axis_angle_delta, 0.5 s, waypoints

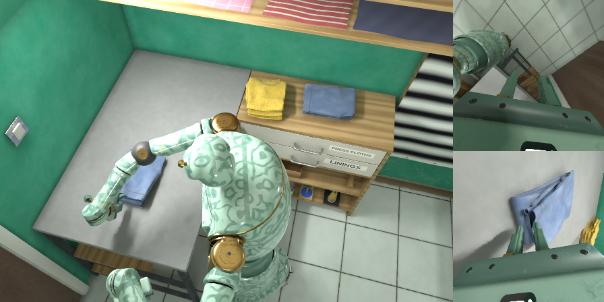R 527 -109 68, -19 -63 -76, -21 -73 65, 20. L 362 323 227, -1 0 -100, 94 33 0, 40. Base. Camera 52 573 1501, 2 -54 -84, -100 1 -2

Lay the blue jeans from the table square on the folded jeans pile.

right position: -0.9 -0.9 4.5; rotation: 0.96 -0.29 0.01 16.8; gripper: 3.3
left position: 0.0 -0.1 0.0
base: 0.0 0.0 0.0
